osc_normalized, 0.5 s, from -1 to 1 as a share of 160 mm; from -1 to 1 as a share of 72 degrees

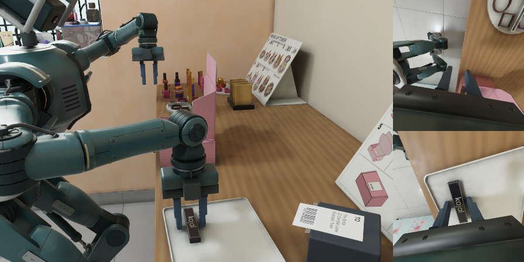R 423 -398 818, 0 0 -100, 100 6 0, 38. L 333 257 969, -2 -17 -98, 100 -9 0, 30. Base. Camera 386 -1012 1259, 8 93 -36, 99 -10 -3

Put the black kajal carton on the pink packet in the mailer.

[0.000, 0.001, -0.003, 0.000, 0.000, 0.000, 0.49, 0.000, 0.000, 0.000, 0.000, 0.000, 0.000, 0.45, 0.000, 0.000, 0.000]
